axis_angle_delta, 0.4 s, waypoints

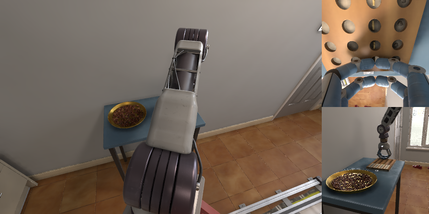R 255 -689 19, -15 -12 -98, 61 -79 0, 1, tips 18 -9 131, 18 8 131, -18 7 131, -18 -8 131. Head -69 42. Camera 173 112 707, 27 -70 -66, -93 -36 0

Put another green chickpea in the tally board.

position: 0.2 0.1 0.2; rotation: -0.01 -0.01 1.00 0.2; gripper: 0.5; thumb: 0.0 -0.2 0.0; index: 0.0 0.3 -0.1; middle: 0.0 0.3 -0.1; ring: 0.0 -0.3 -0.1
